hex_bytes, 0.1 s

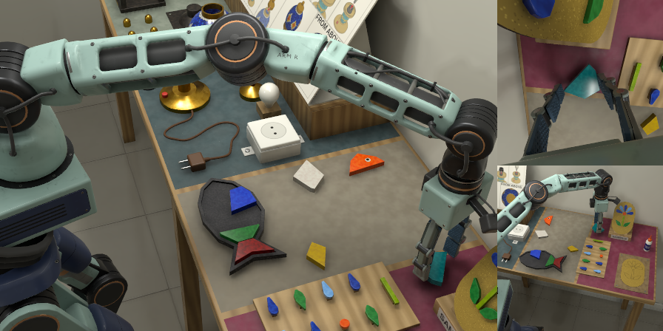R 315 918 740, 1 100 0, -77 1 -64, 65. Camera 959, 0 69 72, 100 0 0

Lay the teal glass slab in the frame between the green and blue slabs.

7CB81B78D80580577998C
